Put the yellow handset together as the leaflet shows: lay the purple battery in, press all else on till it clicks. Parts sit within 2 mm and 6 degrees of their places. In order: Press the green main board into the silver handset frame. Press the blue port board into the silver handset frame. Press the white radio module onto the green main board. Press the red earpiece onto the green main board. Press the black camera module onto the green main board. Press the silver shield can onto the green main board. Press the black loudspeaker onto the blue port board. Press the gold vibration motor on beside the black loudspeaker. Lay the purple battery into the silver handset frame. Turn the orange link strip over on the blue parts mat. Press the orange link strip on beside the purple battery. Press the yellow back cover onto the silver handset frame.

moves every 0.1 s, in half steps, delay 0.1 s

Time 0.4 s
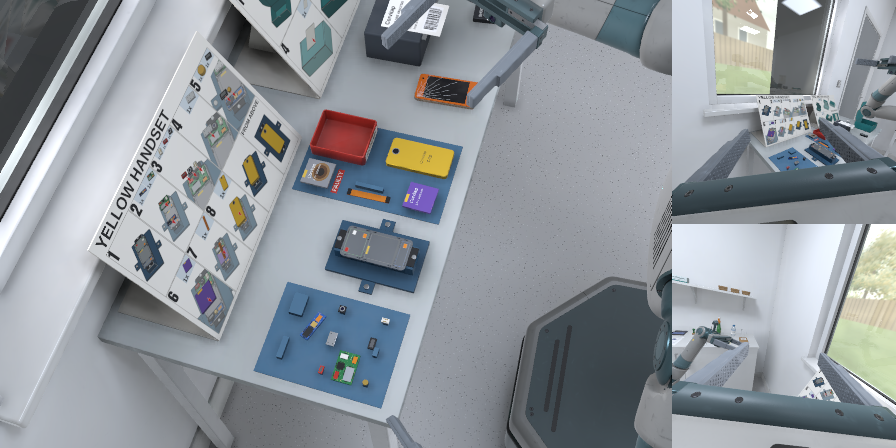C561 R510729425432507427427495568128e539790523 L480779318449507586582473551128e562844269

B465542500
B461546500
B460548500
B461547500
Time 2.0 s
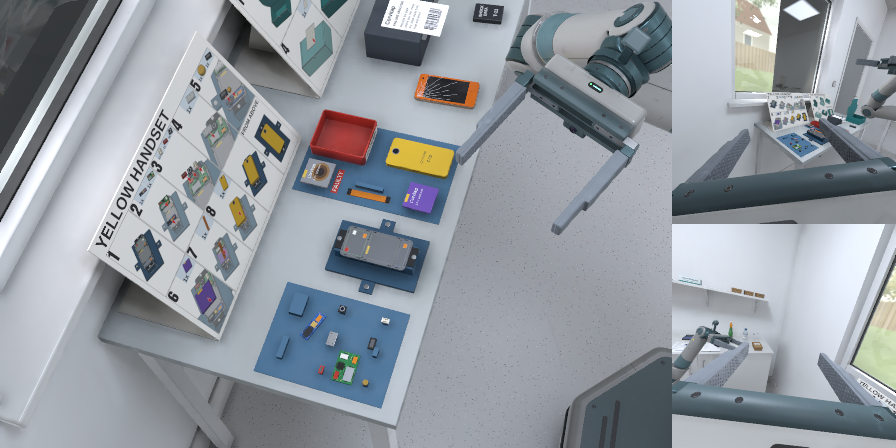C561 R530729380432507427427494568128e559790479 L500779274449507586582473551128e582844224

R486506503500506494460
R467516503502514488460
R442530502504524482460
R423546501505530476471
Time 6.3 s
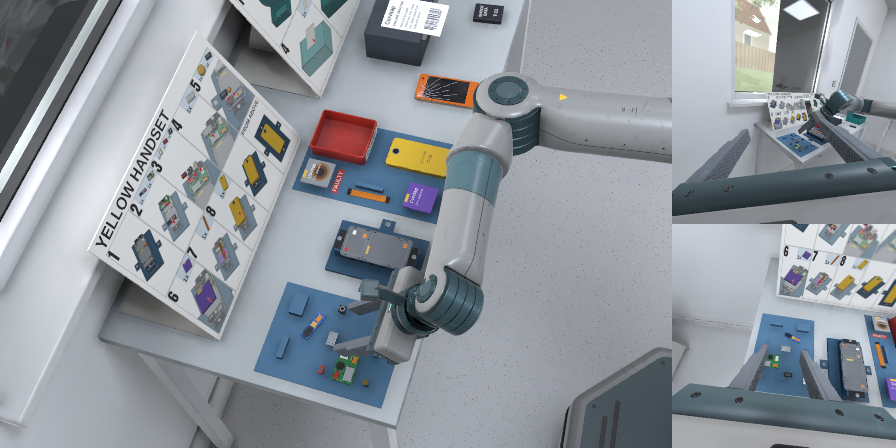C561 R474829376444581519532499595059e541784443 L499779274449507586582473551128e582844225

R476586474499498502500
R487572482
R495546492
R501528498499498502500
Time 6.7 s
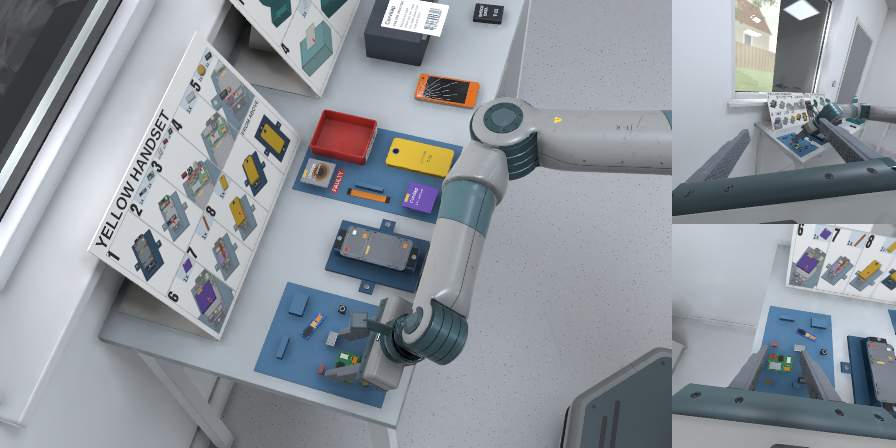C561 R471841373444581519531500595059e541790439 L499779274449507586582473551128e582844224

R500512500
hold
R502500501
hold
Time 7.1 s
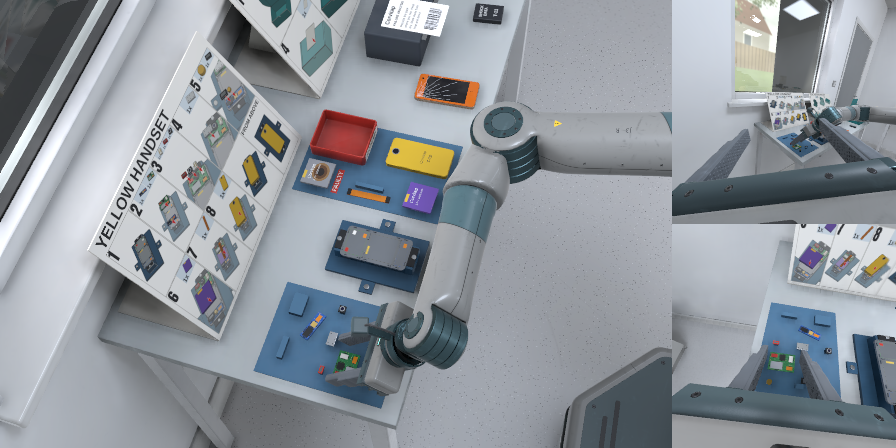C561 R470844373443580518530500595059e541793439 L499779274449507586582473551128e582844224

hold
R504506501
R504514500
R504520500
R502518501
R502514501
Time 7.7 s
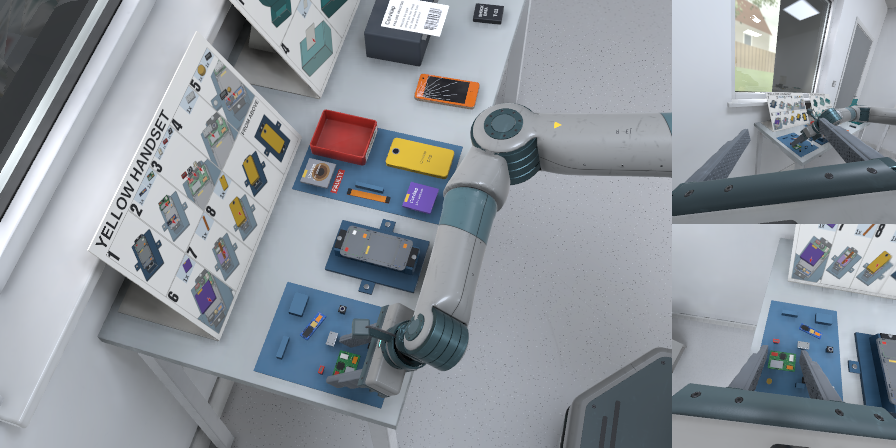C561 R471846372443580518530500595059e541794439 L499779274449507586582473551128e582844225

R502510501
hold
hold
hold
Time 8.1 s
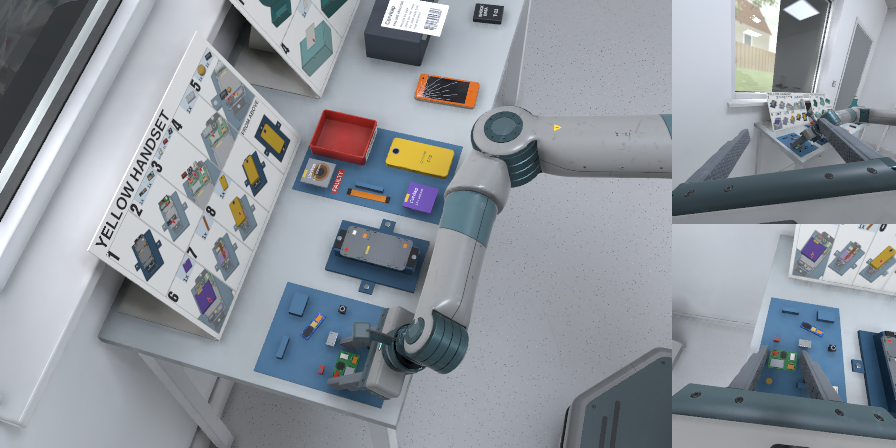C561 R471848372443580518530500595059e541795439 L499779274449507586582473551128e582844225

hold
R502498501500500500493
hold
hold
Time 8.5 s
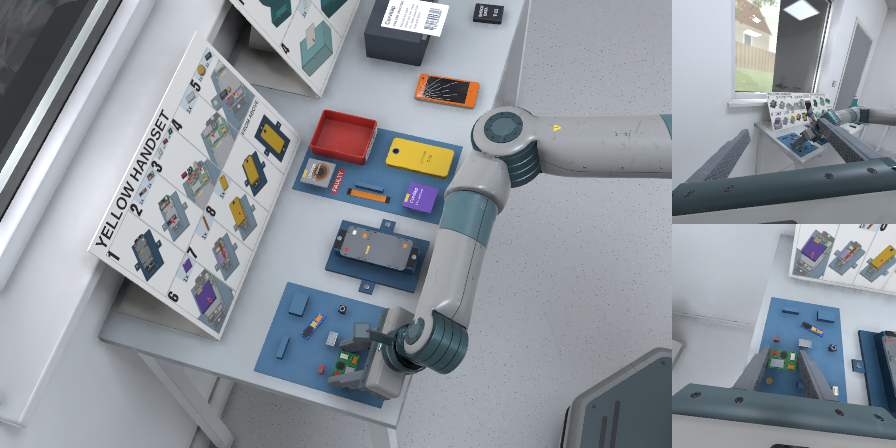C561 R471848372443580518530500595052e541795439 L499779274449507586582473551128e582844225

hold
hold
hold
R501498503500500500495
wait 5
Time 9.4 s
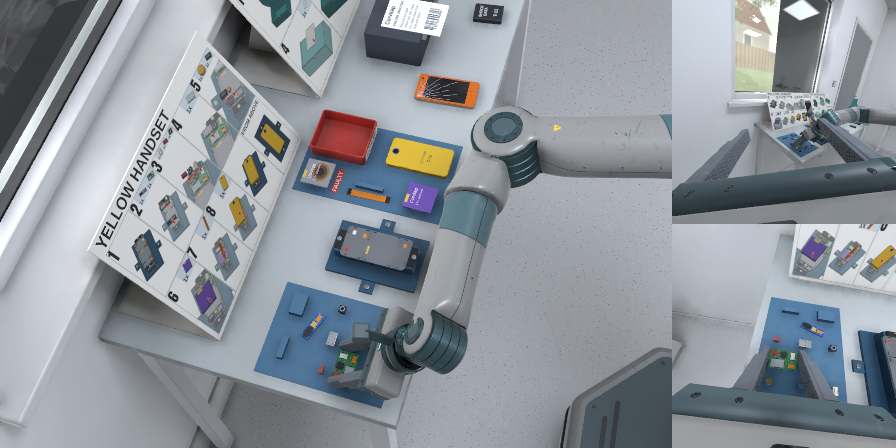C561 R471848372444581518530500595051e541795439 L499779274449507586582473551128e582844225

R504494501500500500490
R504490501
R502482501
R502474501
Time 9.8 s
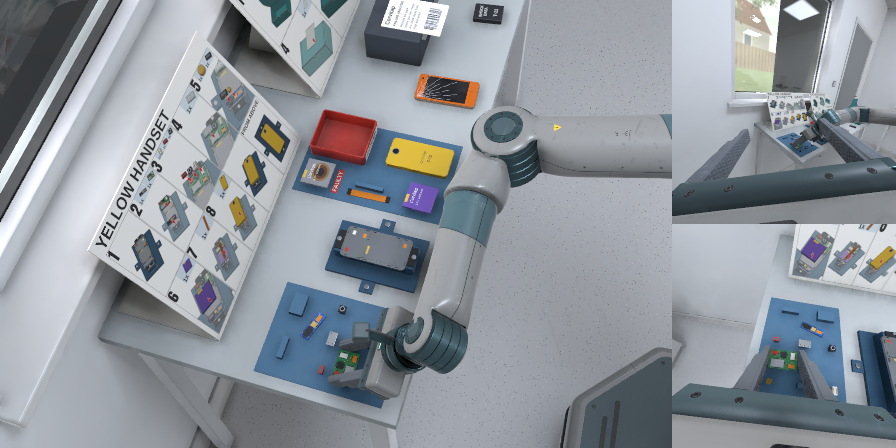C561 R471848372444581518530500595050e541795439 L499779274449507586582473551128e582844225

R502462505
R503452514
R506444536499502502500
R508444563
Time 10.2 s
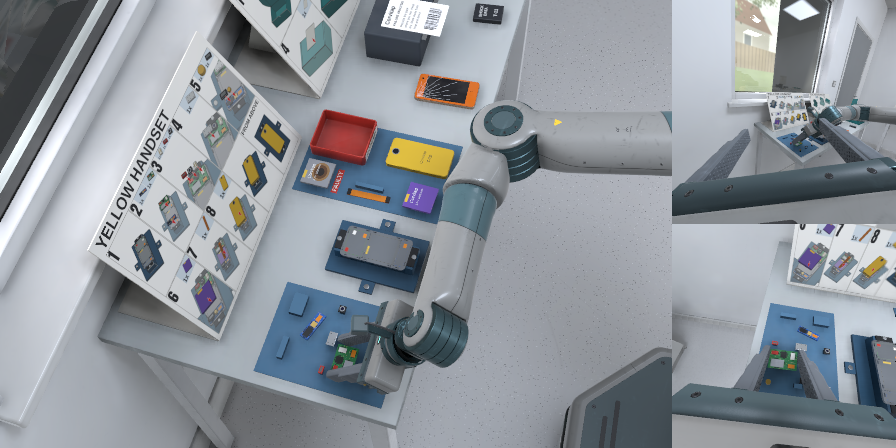C561 R471841374443580518530500595050e541791441 L499779274449507586582473551128e582844225

R511450592
R513458614
R515470625
R517480632
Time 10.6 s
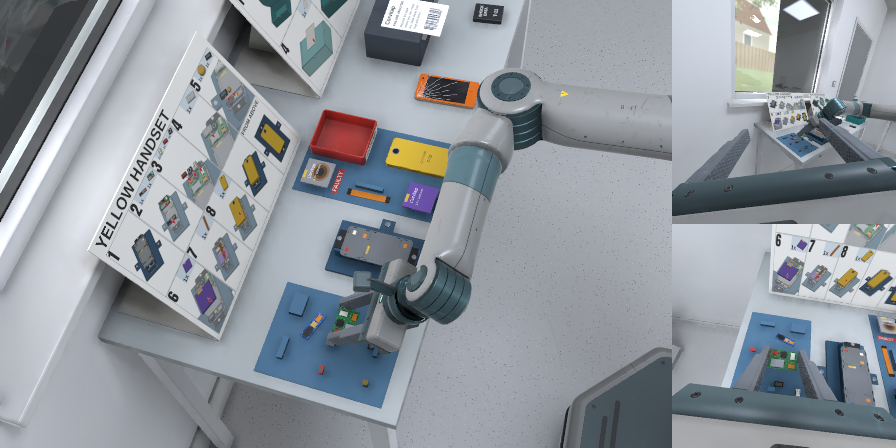C561 R472834391443580518531501595050e545788456 L499779274449507586582473551128e582844225

R517490632
R516498634e557492605
R515506625501502498500e555498591
R514514612e553502580
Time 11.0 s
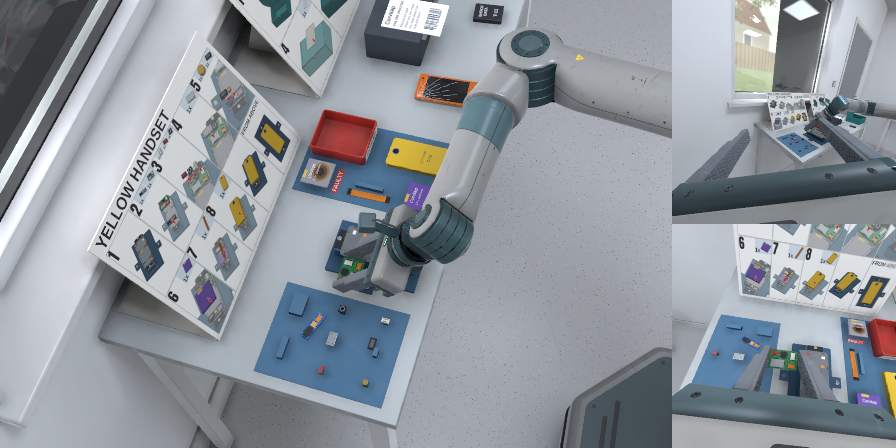C561 R474833410443580518531500595050e552787469 L499779274449507586582473551128e582844225

R511518585
R509522561
R505520538
R505518521
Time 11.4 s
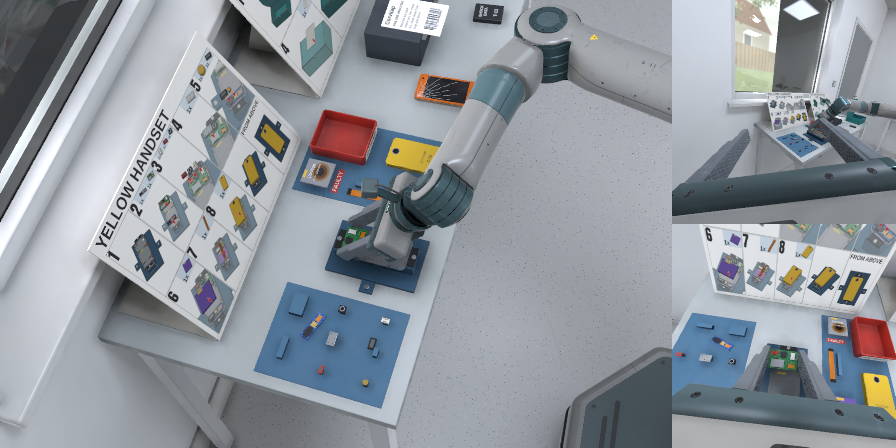C561 R476836424444581519532500595050e561788482 L499779274449507586582473551128e582844224

hold
hold
R502500501
hold
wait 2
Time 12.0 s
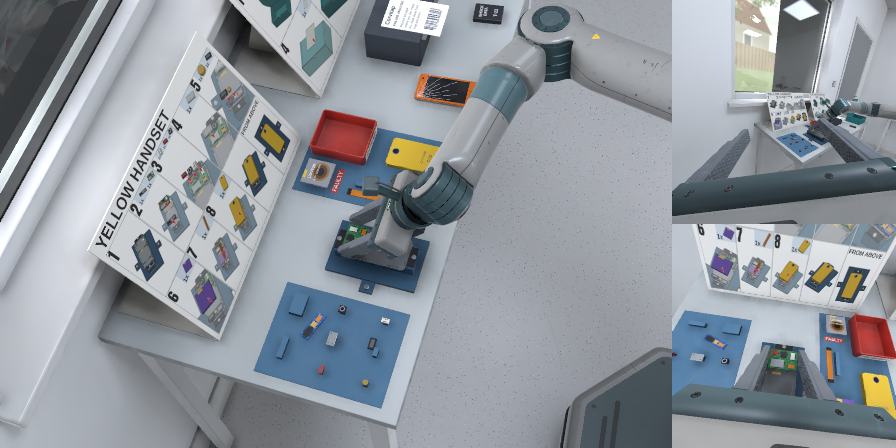C561 R476838425444581519532500595050e562789483 L499779274449507586582473551128e582844224

R504498501499502502500
R504500501
hold
R504502501
R504504501
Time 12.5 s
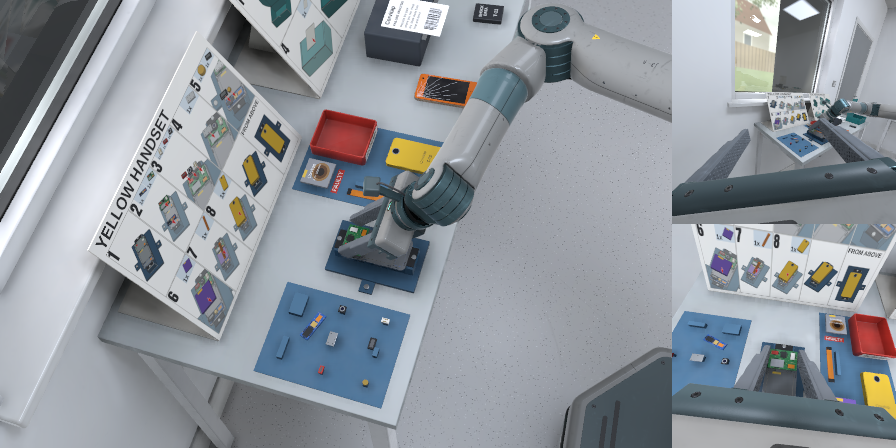C561 R476838425444580519533500595050e562790483 L499779274449507586582473551128e582844224

R504506501
R502508501
R502508501
R502508501
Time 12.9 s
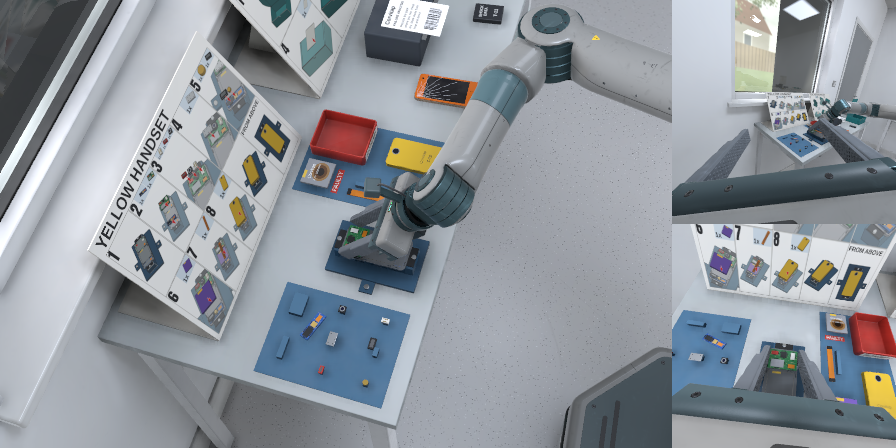C561 R476839425443580519532500595050e562790483 L499779274449507586582473551128e582844224

R502510501
R504514501
R504516501
R504520501
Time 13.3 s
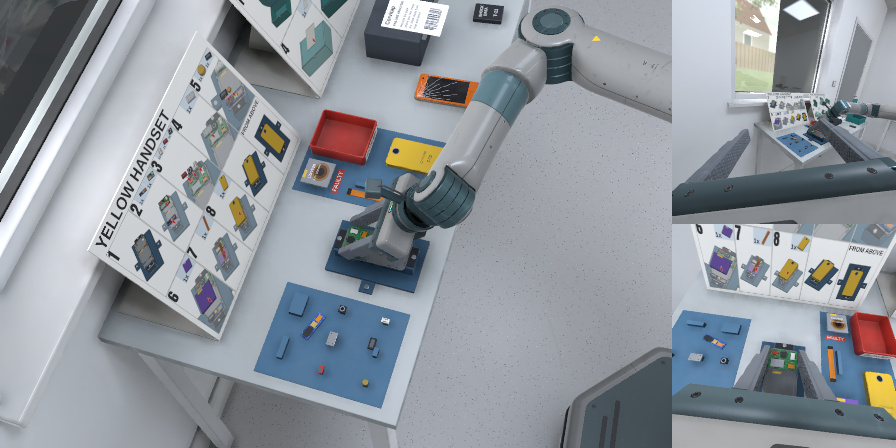C561 R476840425443580519533500595050e562791483 L500779274449507586582473551128e582844224

R504522501
R504524501
hold
hold
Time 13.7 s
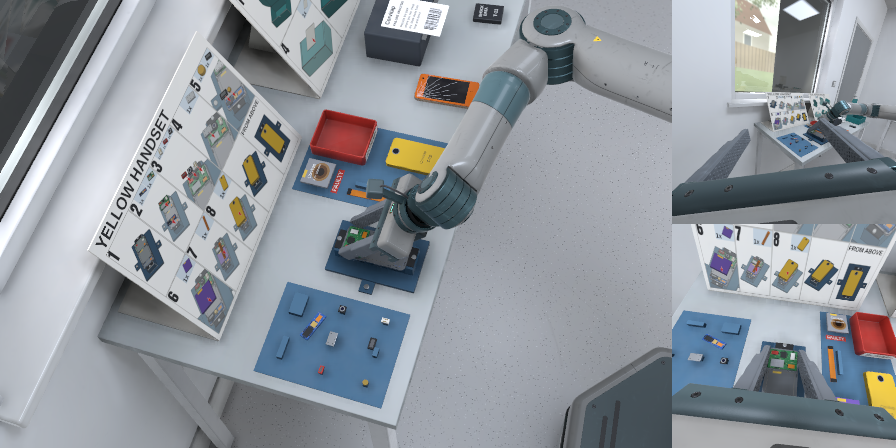C561 R476840425442579519533501595050e562791483 L500779274449507586582473551128e582844224

R501516503
R501510503
R502502501
R502498501500500496510
R502496501501500498506
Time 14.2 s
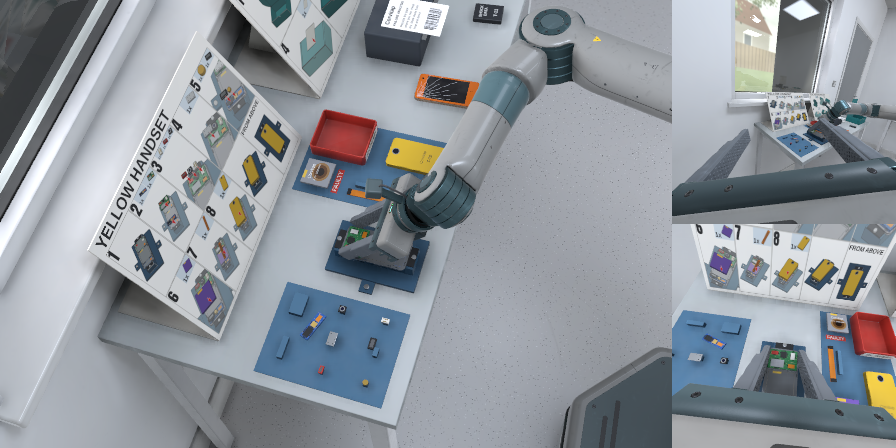C561 R476840425443580519533501595060e562791483 L499779274449507586582473551128e582844224

hold
hold
hold
R504492501
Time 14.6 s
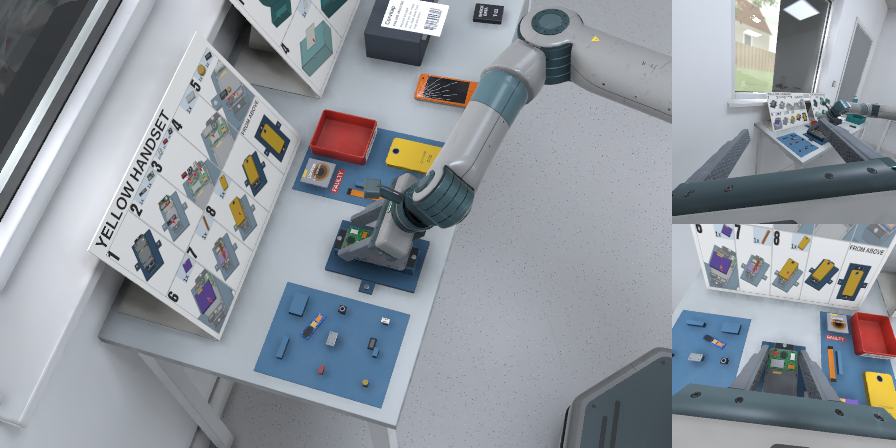C561 R476840425443580519533500595056e562791482 L499779274449507586582473551128e582844224

R503488503
R503488503
hold
hold
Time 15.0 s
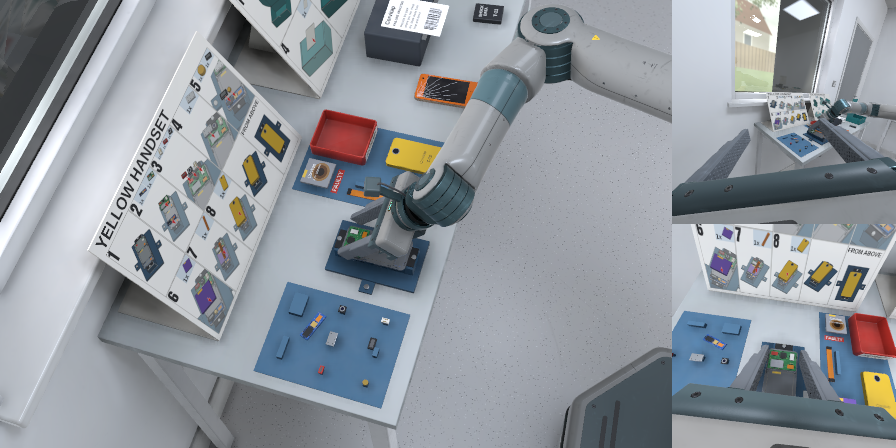C561 R476838425443580519533500595056e562790483 L499779274449507586582473551128e582844224

R502496501
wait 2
R498490495500490500466
R494484487500476500500
R488478474499464502500
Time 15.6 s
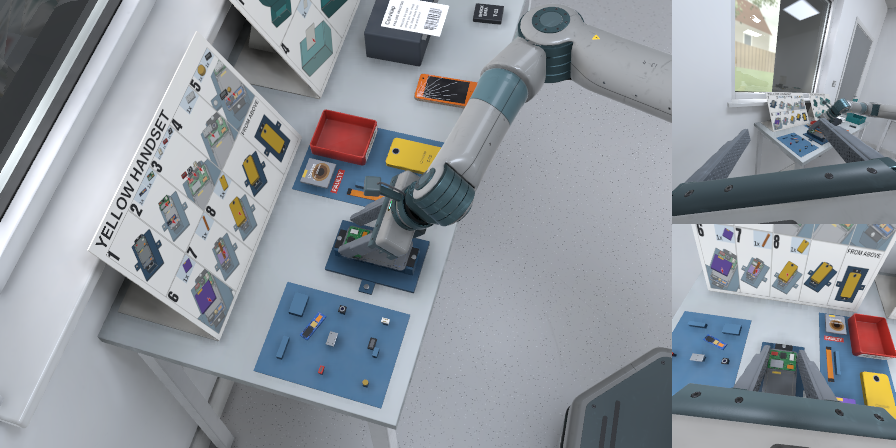C561 R476838425443580519532500595035e562790483 L499779274449507586582473551128e582844224

R482480461497458501500
R476482450497456501500e499486502
R471486446500454500500
R471492442499454502500
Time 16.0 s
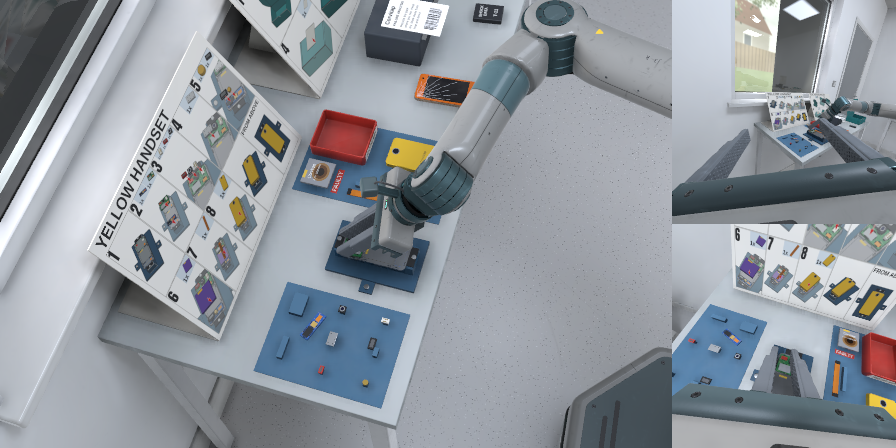C561 R473835418440580504507501600022e562787484 L500779274449507586582473551128e582844224

R471496442499454502500
R473498441497454501500
R473500441499454502500
R472504443499454502500
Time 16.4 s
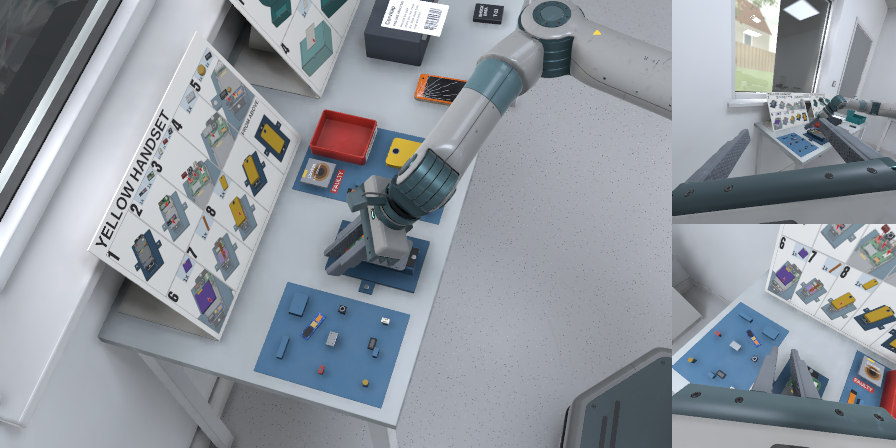C561 R468834410441580490484500599022e561787482 L499779274449507586582473551128e582844224

R471506442499454502500
R472510443499454502500
R474514443497454501500
R475522446499454502500
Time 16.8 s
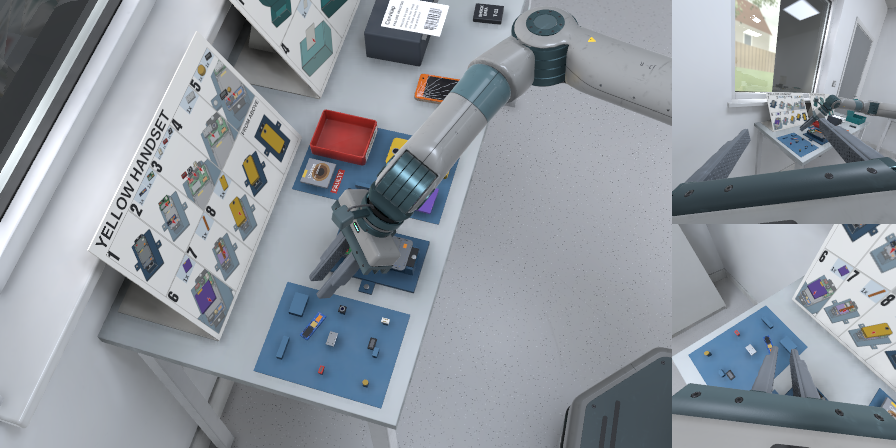C561 R462836399446580473456500590022e557788477 L499779274449507586582473551128e582844224

R478528449499454502500
R483530460499454502500
R489530468499456502500
R494526483499462502500
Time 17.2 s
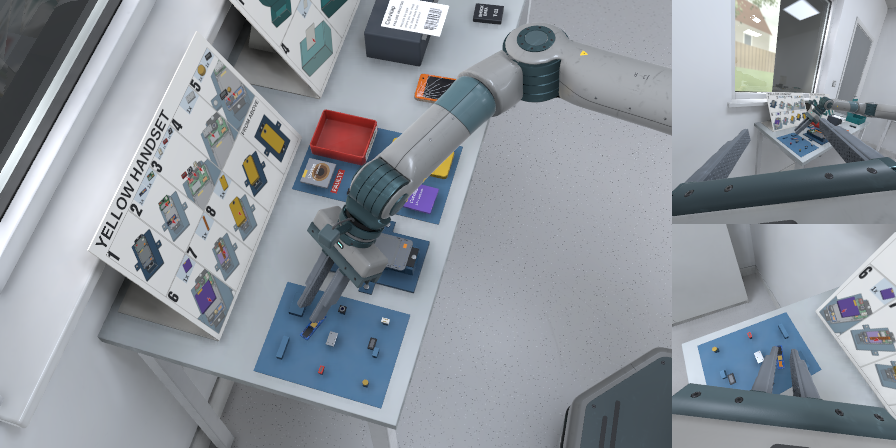C561 R459841391455580460434500575022e554791472 L499779274449507586582473551128e582844224

R500522489497470501500
R501514496499480502500
R503508499499488502500
R503504499500494500500
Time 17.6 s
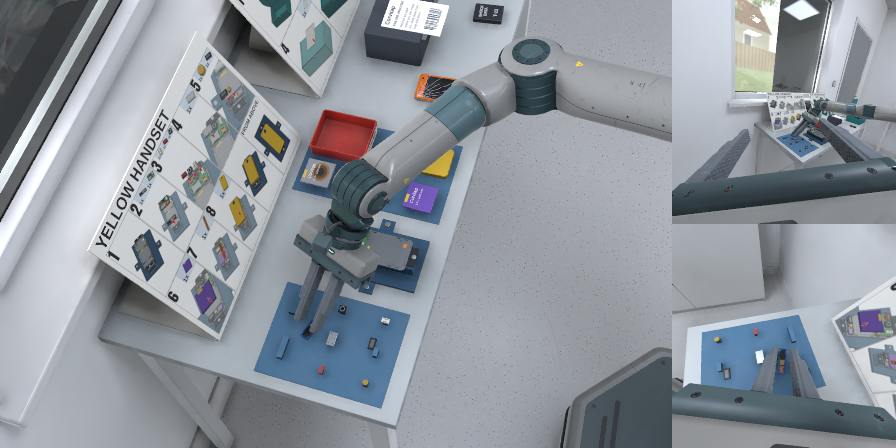C561 R458844389462579453423500563022e554794470 L499779274449507586582473551128e582844224

hold
hold
hold
R504502501
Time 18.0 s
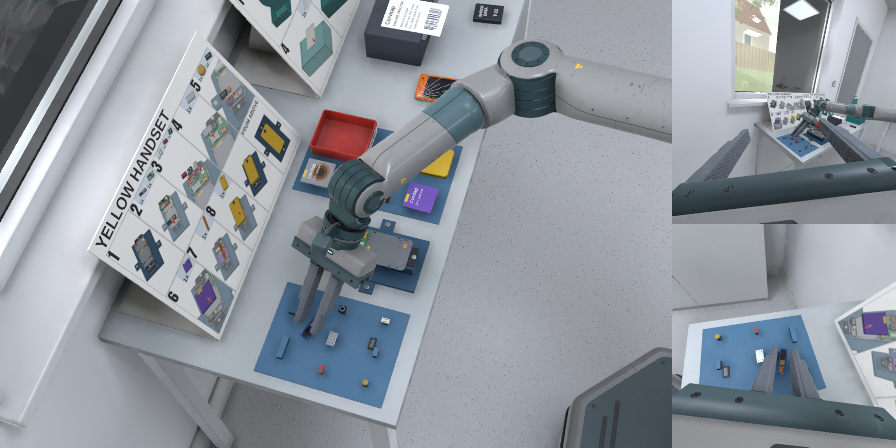C561 R458845388463579452421501562022e553794469 L499779274449507586582473551128e582844224

R502508501
R502512501501498503500
R502514501
R502512501
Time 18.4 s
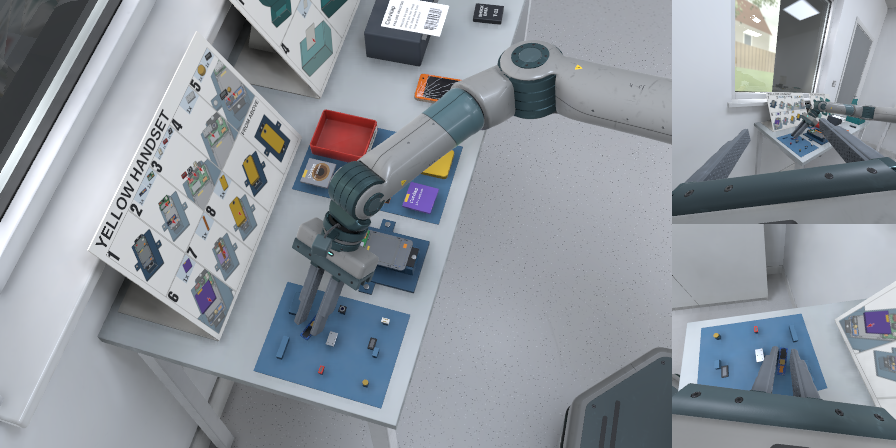C561 R458846388463579452421500562022e553795469 L499779274449507586582473551128e582844224

R504508501500500500500
hold
hold
hold
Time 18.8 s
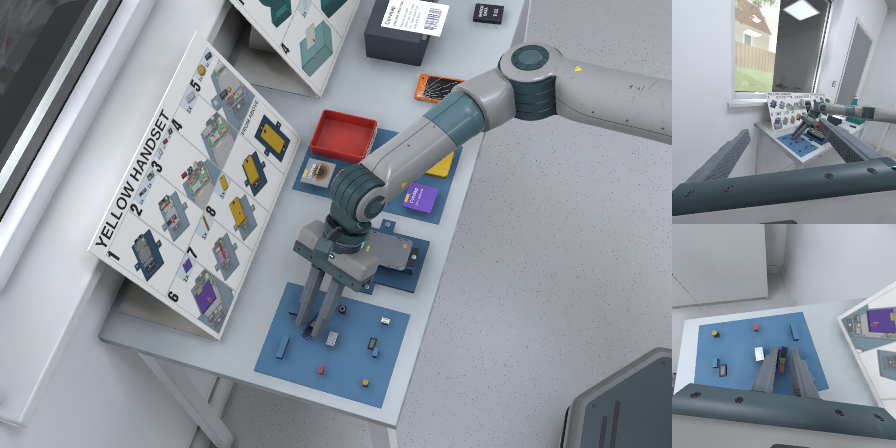C561 R458848388463579452421500561022e554796469 L499779274449507586582473551128e582844224

R502498501
hold
hold
R502498501500500500493
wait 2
R502498501
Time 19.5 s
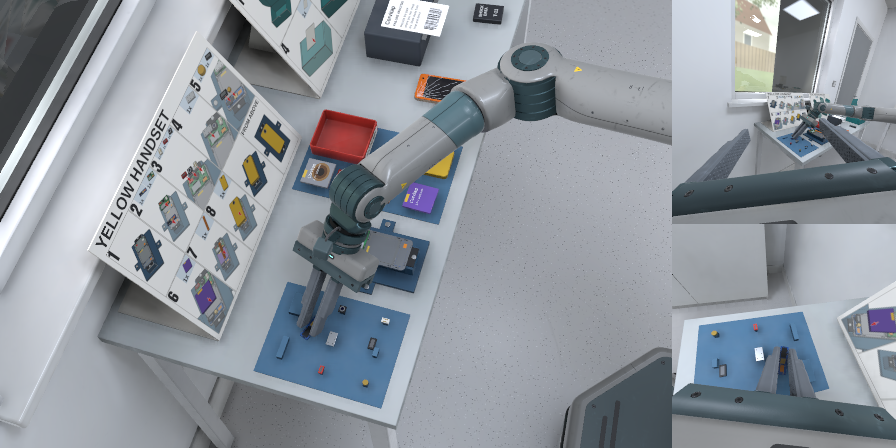C561 R458848388463579452421500561015e554796469 L499779274449507586582473551128e582844224

R502498501500500500496
hold
R502496501500500500492
R502490501499500502492e496492499
R502482501499500502493
R504472501
